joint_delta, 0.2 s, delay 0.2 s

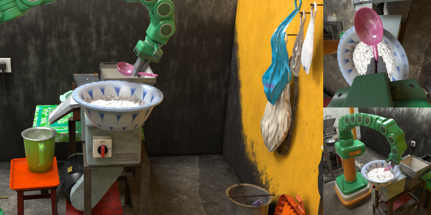R joints 17 22 -15 7 25 35 -95, 730 119 876, -40 16 -90, 89 30 -34, 9. Camera 479 -1682 1398, 18 92 -34, 98 -18 5

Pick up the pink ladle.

R466494450488283544712491
